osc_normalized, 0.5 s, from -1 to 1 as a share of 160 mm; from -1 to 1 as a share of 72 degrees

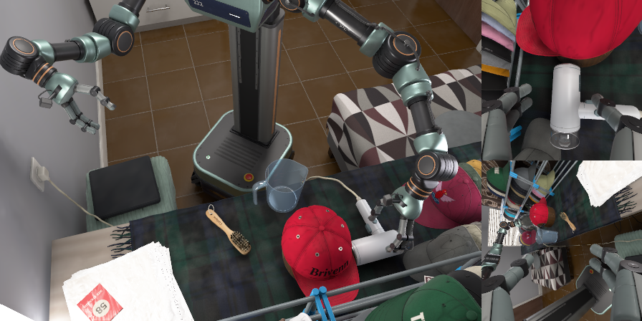R 618 -53 1065, -11 77 -62, 41 -53 -74, 86, tips 0 -52 146, 12 51 147, -12 51 147. L 433 714 845, 47 -15 -87, -68 -69 -24, 91, tips 0 55 145, 12 -54 147, -12 -54 147. Camera 997 629 1828, -48 -31 -82, -52 86 -2

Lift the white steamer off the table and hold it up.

[0.001, -0.004, -0.147, 0.000, 0.000, 0.000, -0.37, 0.000, 0.000, 0.000, 0.000, 0.000, 0.000, 0.000, 0.000, 0.000, 0.001, -0.002, -0.143, 0.000, 0.000, 0.000, -0.44, 0.000, 0.000, 0.000, 0.000, 0.000, 0.000, 0.000, 0.000, 0.000]
